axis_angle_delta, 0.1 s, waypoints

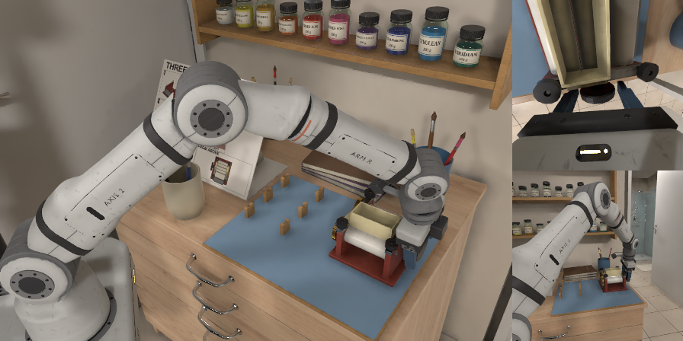R 745 -75 70, 22 15 -96, 79 55 27, 71. Camera 295 -613 722, 19 80 -57, 96 -27 -7

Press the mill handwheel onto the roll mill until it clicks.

position: -0.1 -0.1 0.5; rotation: -0.26 0.50 0.82 0.7
